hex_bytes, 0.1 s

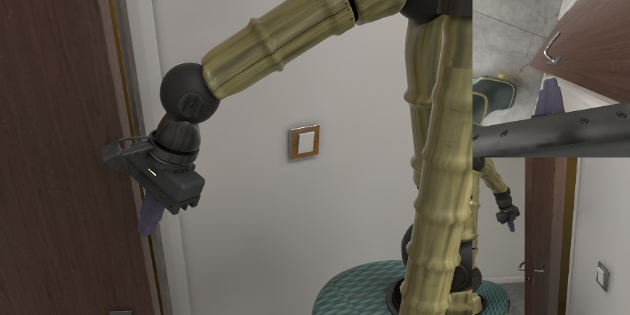R -151 331 504, -39 92 8, -70 -35 61, 0. Camera 1635, -2 41 91, 100 5 0

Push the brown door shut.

86E8528637BA74C750FFF
